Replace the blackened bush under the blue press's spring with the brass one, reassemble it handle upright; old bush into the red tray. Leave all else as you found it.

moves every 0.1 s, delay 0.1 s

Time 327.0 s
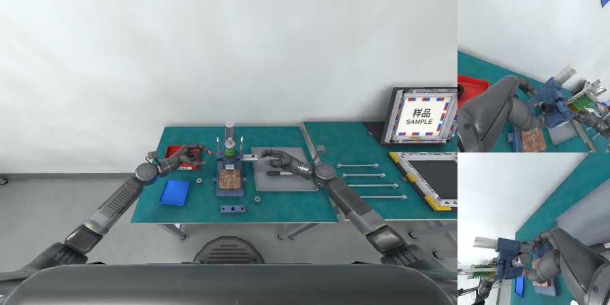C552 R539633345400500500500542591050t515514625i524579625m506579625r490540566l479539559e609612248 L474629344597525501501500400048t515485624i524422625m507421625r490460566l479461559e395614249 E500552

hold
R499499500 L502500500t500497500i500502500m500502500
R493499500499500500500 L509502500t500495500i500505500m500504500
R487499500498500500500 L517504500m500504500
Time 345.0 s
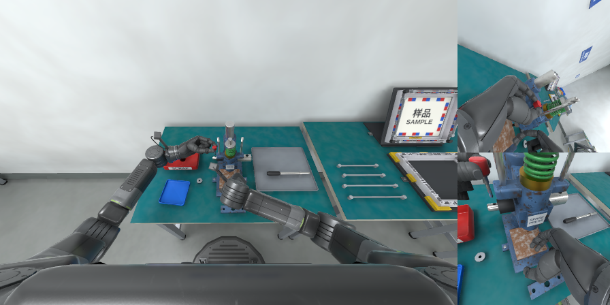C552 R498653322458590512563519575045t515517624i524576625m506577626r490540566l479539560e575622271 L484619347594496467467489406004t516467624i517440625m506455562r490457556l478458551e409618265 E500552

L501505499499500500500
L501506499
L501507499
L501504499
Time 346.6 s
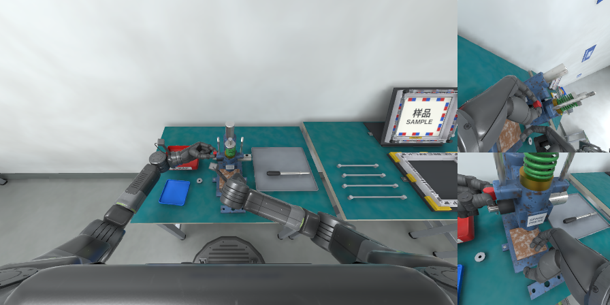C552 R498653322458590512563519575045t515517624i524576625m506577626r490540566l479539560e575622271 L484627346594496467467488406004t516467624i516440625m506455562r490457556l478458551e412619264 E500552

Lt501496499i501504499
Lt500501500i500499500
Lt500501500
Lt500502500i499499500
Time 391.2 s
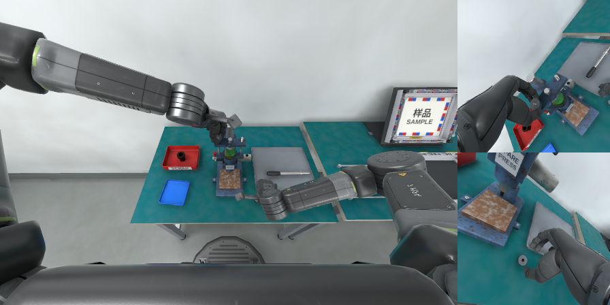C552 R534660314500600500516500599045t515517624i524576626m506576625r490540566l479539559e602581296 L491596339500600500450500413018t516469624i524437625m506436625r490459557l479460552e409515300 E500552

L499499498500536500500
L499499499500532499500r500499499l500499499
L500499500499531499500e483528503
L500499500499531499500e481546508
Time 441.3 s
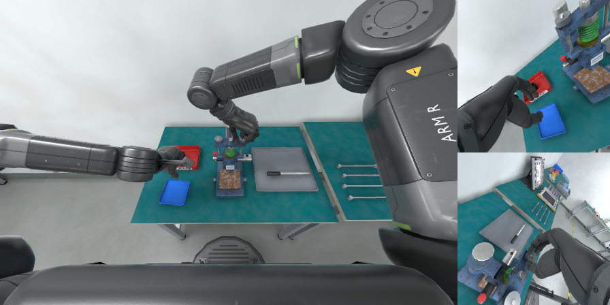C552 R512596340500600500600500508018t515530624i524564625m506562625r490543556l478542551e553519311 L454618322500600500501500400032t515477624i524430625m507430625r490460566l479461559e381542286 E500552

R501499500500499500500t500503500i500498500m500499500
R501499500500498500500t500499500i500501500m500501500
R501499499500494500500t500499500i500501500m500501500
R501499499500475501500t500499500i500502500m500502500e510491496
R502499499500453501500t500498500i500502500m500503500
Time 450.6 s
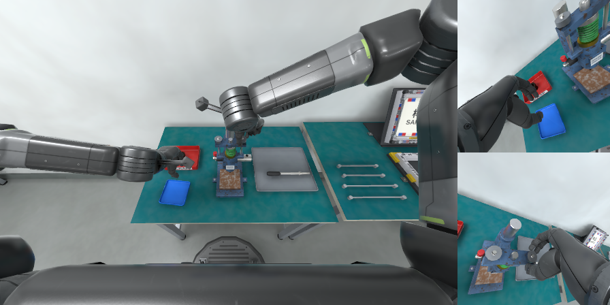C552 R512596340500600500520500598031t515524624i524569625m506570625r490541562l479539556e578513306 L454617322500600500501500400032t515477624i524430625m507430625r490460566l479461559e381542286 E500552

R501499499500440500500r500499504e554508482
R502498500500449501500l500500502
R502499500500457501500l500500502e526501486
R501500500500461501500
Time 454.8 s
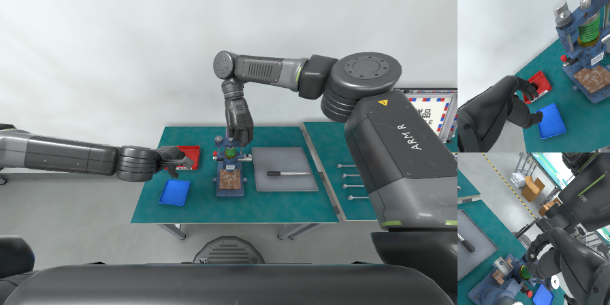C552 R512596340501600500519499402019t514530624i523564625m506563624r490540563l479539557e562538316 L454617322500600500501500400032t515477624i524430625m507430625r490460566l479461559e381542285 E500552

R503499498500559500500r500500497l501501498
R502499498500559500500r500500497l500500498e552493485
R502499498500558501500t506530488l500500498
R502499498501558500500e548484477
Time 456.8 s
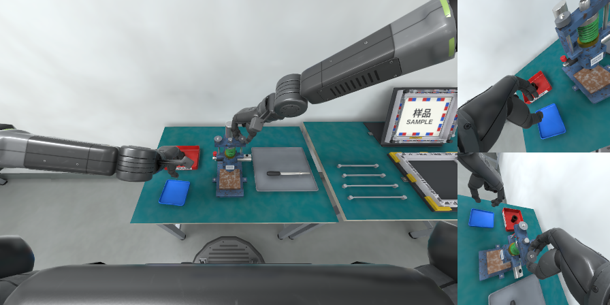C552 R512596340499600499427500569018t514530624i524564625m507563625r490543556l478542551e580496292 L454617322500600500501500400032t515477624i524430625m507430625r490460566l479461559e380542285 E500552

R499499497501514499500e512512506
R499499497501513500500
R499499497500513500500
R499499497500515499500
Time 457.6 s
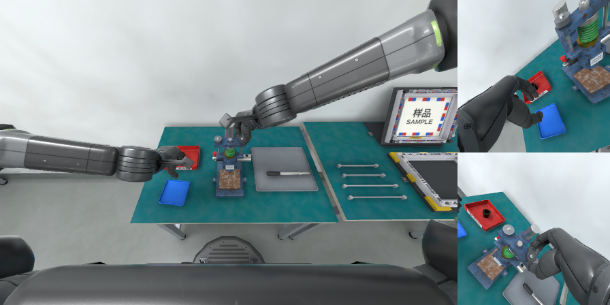C552 R512596340499600500485500599018t514530624i524564625m507563625r490543556l478542551e578503299 L454617322500600500501500400032t515477624i524430625m507430625r490460566l479461559e380542285 E500552

R499499498
hold
R499499498500500500500
R498499498500511500500t507529489i497483494e495507507
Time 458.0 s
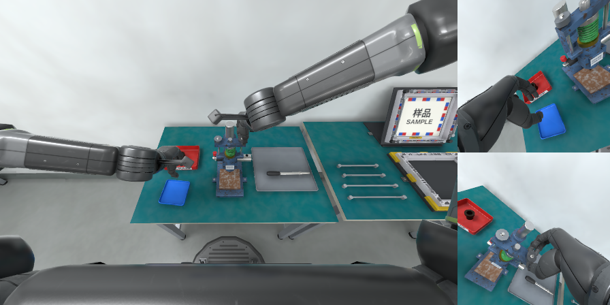C552 R512597340500600500492500600018t514530624i524564625m507563625r490543556l478542551e578503299 L454617322500600500501500400032t515477624i524430625m507430625r490460566l479461559e380542285 E500552

R498499498500525499500
R498499498500534499500
R498499498500535499500e474511513
R498499498500524499500e486515512
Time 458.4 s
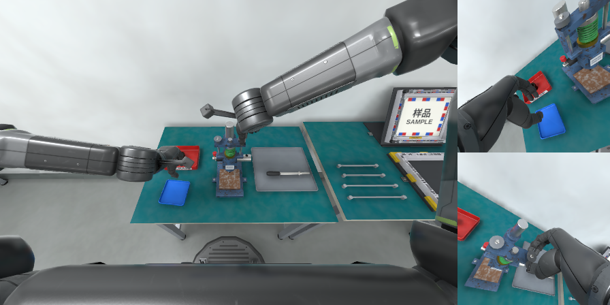C552 R512597340500600500528500596018t515530624i524564625m507562624r490543556l478542551e570507304 L454617322500600500501500400032t515477624i524430625m507430625r490460566l479461559e380542285 E500552

R499499499500511499500
R499499499500502500500
hold
R499499499500500500500
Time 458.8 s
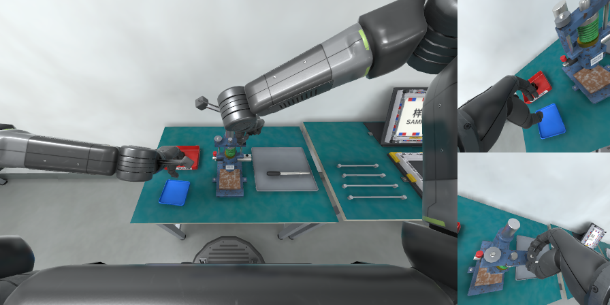C552 R512597340500600500544500590018t515530624i524564625m507562624r490543556l478542551e569509305 L454617322500600500501500400032t515477624i524430625m507430625r490460566l479461559e380542285 E500552

R498499499500511499500e495512508
R498499499500525499500e491525515
R499499499500533500500
R499499500500535500500
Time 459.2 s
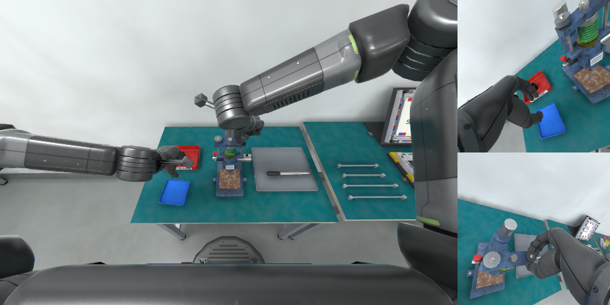C552 R512596340500600500563500578018t515530624i524564626m507562624r490543556l478542551e566516309 L454617322500600500501500400032t515477624i524430625m507430625r490460566l479461559e380542285 E500552

R498499499500525499500
hold
hold
R500499500500514500500
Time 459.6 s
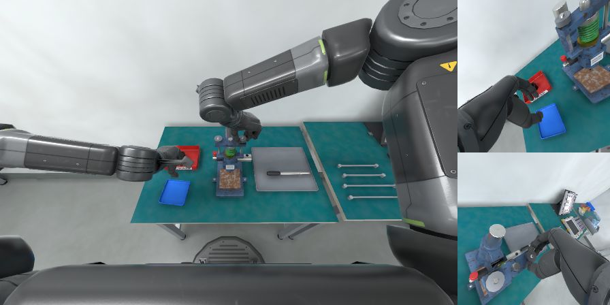C552 R512596340500600500583500556018t515530624i524564626m507563624r490543556l478542551e561517311 L454617322500600500501500400032t515477624i524430625m507430625r490460566l479461559e380542285 E500552

R500499500500529500500
R499499500500536500500
R499499500500534500500
R500499500500521500500
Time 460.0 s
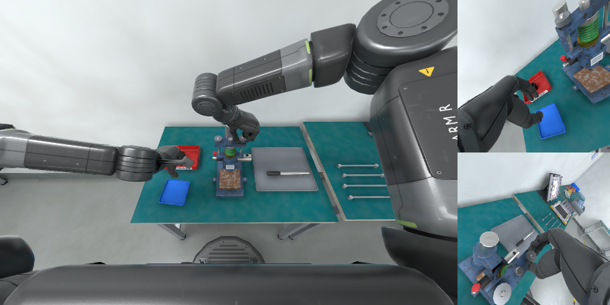C552 R512596340500600500598500521018t514530624i524564626m507563624r490543556l478542551e556521313 L454617322500600500501500400032t515477624i524430625m507430625r490460566l479461559e381542285 E500552

R500499500500508500500
hold
hold
Rt504515495i498491497m499493497
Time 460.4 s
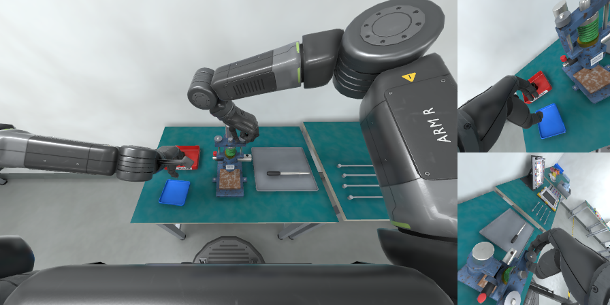C552 R512596340500600500600500508019t514530624i524564626m506563625r490543556l478542551e555522313 L454617322500600500501500400032t515477624i524430625m507430625r490460566l479461559e381542285 E500552

R501499500500499500500t499500500i500499500m500499500
R501499500500498500500t500499500i500501500m500501500
R500499500500494500500t500499500i500502500m500501500
R500499499500476500500t501499500i500502500m500502500
R501499499500456500500t501498500i500502500m500502500e519486494
R502498498500444500500t501496500i500504500m500504500r500498504l501498502
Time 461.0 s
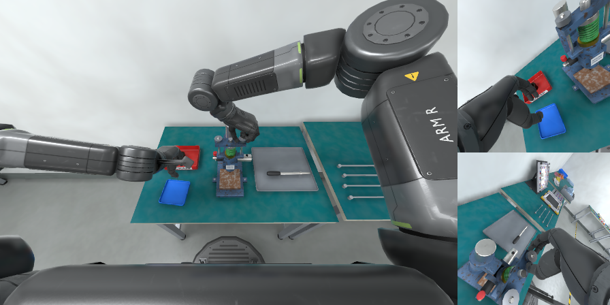C552 R512597340500600500595500531024t514528624i524567626m507566625r490543556l478542551e559519311 L454617322500600500501500400032t515477624i524430625m507430625r490460566l479461559e381542285 E500552

R502498498500442500500t501496500m500505500l500499503
R501499498500442500500t501498500i499501500r500498507l501498505e543491490
R501499499500443500500m499500500l500499503
R502499499500443500500m500498500r500499504e552501486
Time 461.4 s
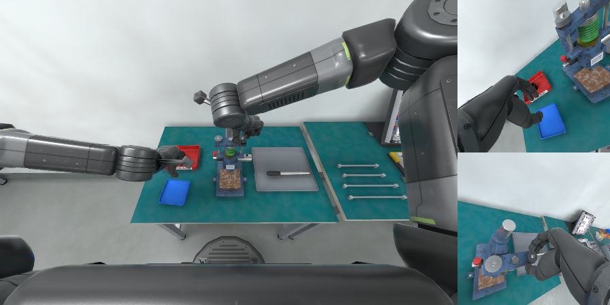C552 R512596340500600500541500591032t515524624i524570626m507571625r490541562l478540555e576516308 L454617322500600500501500400032t515477624i524430625m507430625r490460566l479461559e381542285 E500552

R502499499500443501500r500500502l500500502
R502499499500444501500r500500502e551508481
R502500499500447501500r500500502e540504481
R502499500501464501500l500500502
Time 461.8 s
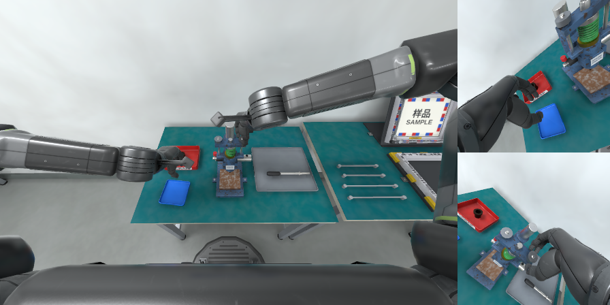C552 R512597339501600500463501593030t515524624i523569626m507569625r490540565l478540557e595518301 L454617322500600500501500400032t515477624i524430625m507430625r490460566l479461559e380542285 E500552

R501498501501485501500
hold
Rl501499501
hold
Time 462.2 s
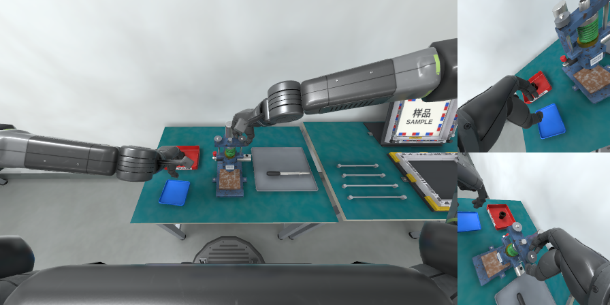C552 R512596340500600501443499582030t515524624i523569626m507569625r490540566l478540559e597519299 L454617322500600500501500400032t515477624i524430625m507430625r490460566l479461559e380542285 E500552

hold
hold
R502500499
Re499497499
hold
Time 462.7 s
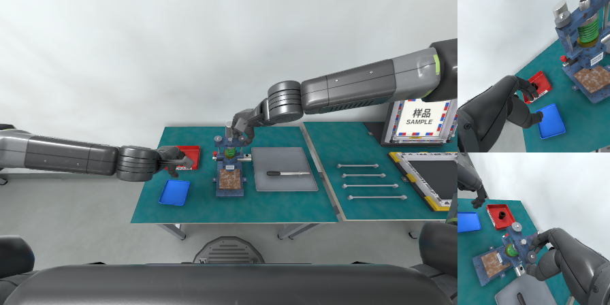C552 R512597340500600500444499583030t515524624i523569626m507569625r490540566l479539560e597519299 L454617322500600500501500400032t515477624i524430625m507430625r490460566l479461559e380542285 E500552

hold
hold
Rt500504500i500494499m500496500
Rm500495500
Rt500504500i500494500m500495500
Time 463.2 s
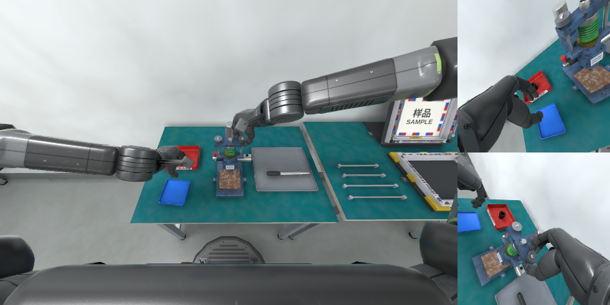C552 R512597340500600500444499583026t515526624i524567625m507567625r490540566l479539560e597518299 L454617322500600500501500400032t515477624i524430625m507430625r490460566l479461559e380542285 E500552

Rt500504500i500501500m499500500
Rt500501500i500501500m500501500
Rt501509498i499494498m500494498r500500499l500500499
Rt502521493i498486496m500487495r500500497l500500498
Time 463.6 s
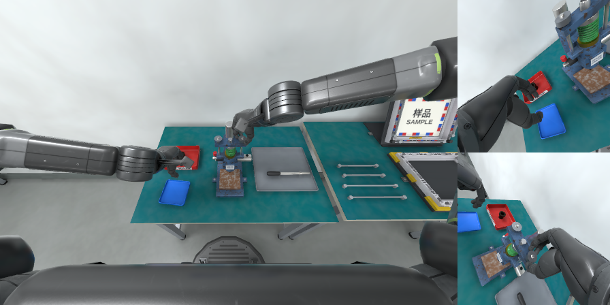C552 R512596340500600501444499583021t515530624i524566625m506566625r490540565l479539559e597518299 L454617322500600500501500400032t515477624i524430625m507430625r490460566l479461559e380542285 E500552

Rt504531487i498481493m499482492l501500497
R500499498500505500500r500500497
R500499498500518500500t503529488i497483494m499485493r500500497l501501497
R500498498500530500500t502520493i497488497m500489496r500500497
R500498499500536500500r500500497l500500498e473493511
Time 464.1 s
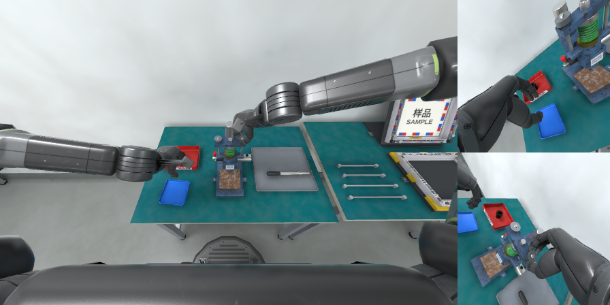C552 R512597340500600500457500590018t513531624i525564625m506564625r491540561l479539556e593518301 L454617322500600500501500400032t515477624i524430625m507430625r490460566l479461559e380542285 E500552

R500499499500532500500t506523491i497486495m500487495r500500497l500500498
R501499499500519500500t508527489i497484494m499485493l500500498
Rt510530487i497483493m499483492r499501498l500501498
Ri496484494
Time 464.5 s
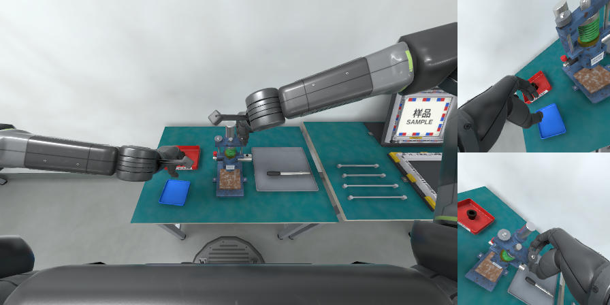C552 R512597340500600500492500600017t510531623i525563625m506564625r491540558l479540553e587516304 L454617322500600500501500400032t515477624i524430625m507430625r490460566l479461559e381542285 E500552

Rt511530487l500501499
Rt507519494i497490497m500490496
Rt501503499i501498499m500498499
Rt500499500i501500500m500501500r501500500l500499501
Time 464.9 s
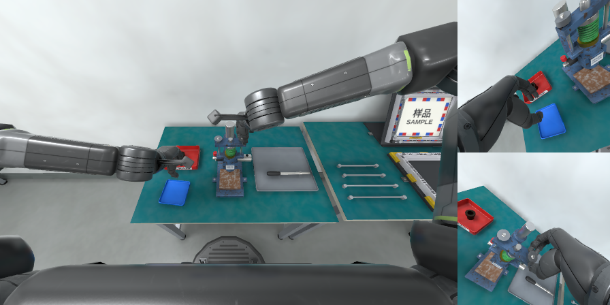C552 R512597340500600500492500600019t510530623i525563625m506564625r490541557l478541552e586516304 L454617322500600500501500400032t515477624i524430625m507430625r490460566l479461559e381542285 E500552

Rt500499500i501501500m499501500
Rt500499500i500501500m500502500
Rt500498500i500502500m500502500
Rt502494500i499505500m500505500r499499502l501500502
Rt503495501i498505500m500503500r500498503l500500502
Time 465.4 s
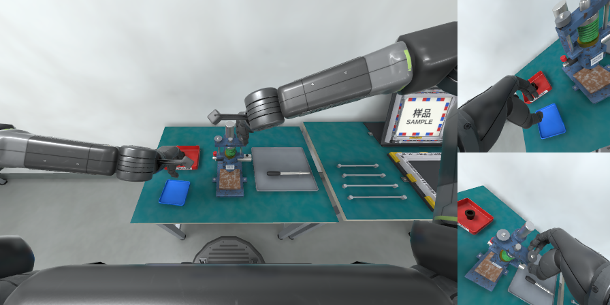C552 R512596340500600500492500600024t510528623i526566625m506567625r491540558l478540553e586516304 L454617322500600500501500400032t515477624i524430625m507430625r490460566l479461559e380542285 E500552

Rt504497501m500502500r500500505
Ri499501500r500500504l500500502
Rt502500500
Rr500500502l500500502
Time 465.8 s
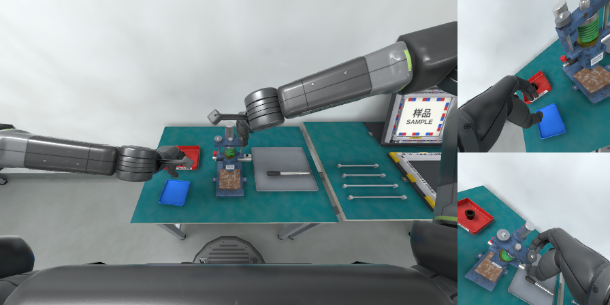C552 R512596340500600500492500600032t514524624i524570625m506570625r491539563l478540556e586516304 L454617322500600500501500400032t515477624i524430625m507430625r490460566l479461559e380542285 E500552

Rt501500500r500500502l500500502
hold
Rr499501502l501499503
R501495499 L506506497501495497500
R501486499 L520524493502484489500
R506479498500501500500 L532540489503473483500
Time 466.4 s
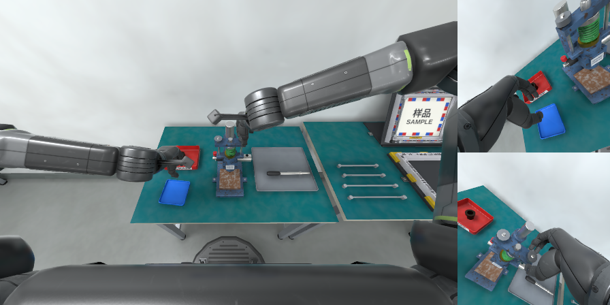C552 R512595340500600500492500600032t515524624i524570625m506570625r490540566l479539560e587515303 L456619322503600501506501400032t515477624i524430625m507430625r490460566l479461559e383546289 E500552

R518480497e517489485 L538546487504469480500e537559533
R533486495500502500500e529493480 L539544488504469480500e541562526
R544490493500503500500e539499475 L541538491504472482500e543559519
R547501494e541508476 L544528496503476485500e545552514
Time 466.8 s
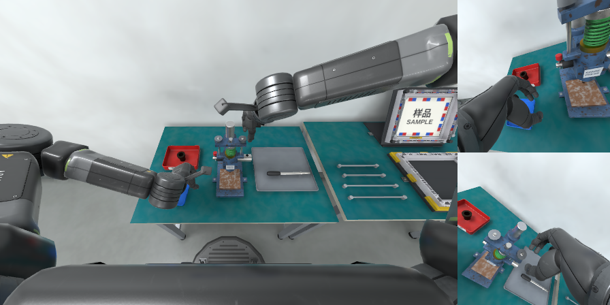C552 R521588338500600500494500600032t515524624i524570625m506570625r490540566l479539560e598512295 L472638317528595512547498412032t515477624i524430625m507430625r490460566l479461559e399571300 E500552

R542526500500501500500e533521487 L546516503503482489500e545539512
R536548505500501500500 L547509509502487491500e542538505
R533558508e525547501 L546506512501489492500e541535501
R532557509e527557497 L538504510501490493500e535525501
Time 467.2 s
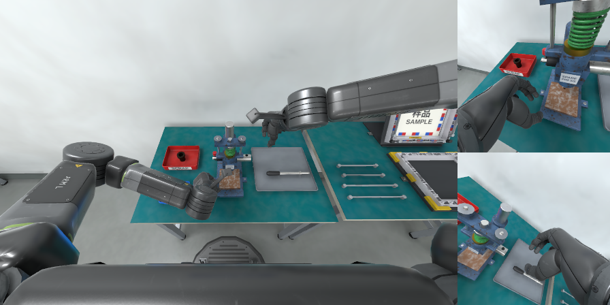C552 R535598339500600500496500600032t515524624i524570625m506570625r490540566l479539560e607520293 L488644320537590523565493424032t515477624i524430625m507430625r490460566l479461559e412584303 E500552

R533557508500501500500e524554493 L522501505
R533557507e521549489
R531556507501501500500e515542489 Le499499500
R531556508
